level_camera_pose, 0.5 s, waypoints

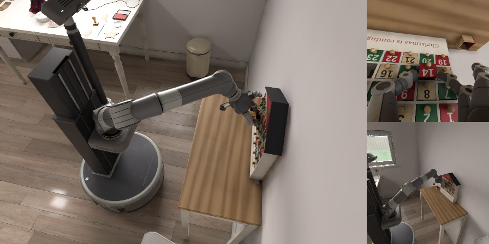R 332 875 663, 66 75 -4, 10 -4 99, 48, tips 0 -37 176, 30 109 169, 0 35 178, -30 108 169. Base. Camera 1050, 0 81 58, 100 1 0
R583719416566575496510496599048t500500500i500500500m500500500r500500500 B500500500

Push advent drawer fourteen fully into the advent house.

R578719417565576498505498600051t500498500i500508494m500501500r500509494
